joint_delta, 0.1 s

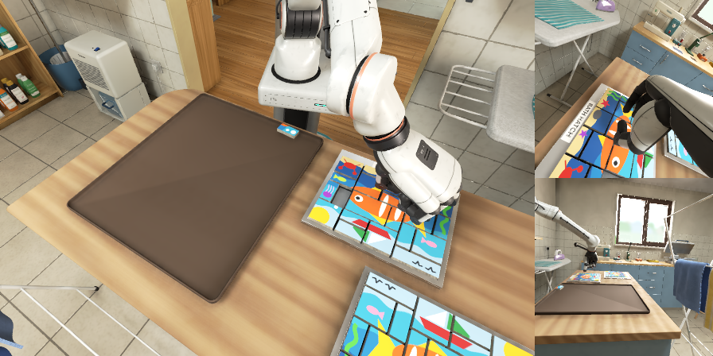R joints -15 27 90 26 67 -95, 600 294 52, -17 6 -98, 31 95 0, 9, tips 25 45 155, 25 89 157, 9 62 105, -14 57 94, -31 55 84. Torso joints 414. Base. Camera 981 93 526, -61 -13 -78, -20 98 0

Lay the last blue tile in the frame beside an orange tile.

R502497506502499497501t499498500i499501500m500500500r500500500l500500500 B500500500
